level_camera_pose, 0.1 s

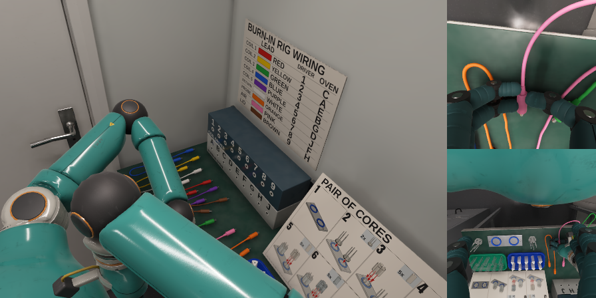R -108 514 231, 0 100 0, -52 0 85, 126, tips 0 -75 146, 12 74 147, -12 74 147. L -38 839 486, 13 99 4, -55 4 83, 4, tips 0 12 128, 12 -8 129, -12 -10 130. Base. Camera 840, 4 64 76, 100 -6 0
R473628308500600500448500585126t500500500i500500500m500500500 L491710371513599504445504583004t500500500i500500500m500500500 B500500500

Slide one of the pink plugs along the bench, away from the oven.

L490710371513599504445504583000t500486491i500511494m500512493
